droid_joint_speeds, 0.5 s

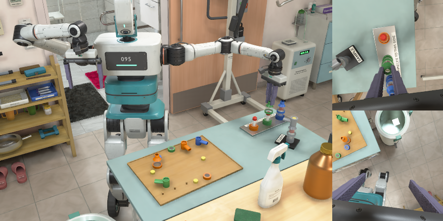R joints 133 44 -95 117 -51 98 -106, 321 -160 361, 0 0 -100, 1 -100 0, 128. L joints 94 125 -90 78 -93 93 -104, 76 739 148, 0 0 -100, -83 -55 0, 21. Torso joints 380. Base. Camera 1713 281 1030, -87 -5 -50, -5 100 -2

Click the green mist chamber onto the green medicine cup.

[0.00, 0.00, 0.00, 0.00, 0.00, 0.00, 0.00, 0.00, 0.09, 0.00, -0.16, -0.01, -0.03, -0.10, 0.00, 0.92, -0.001, 0.000, 0.000, 0.000]
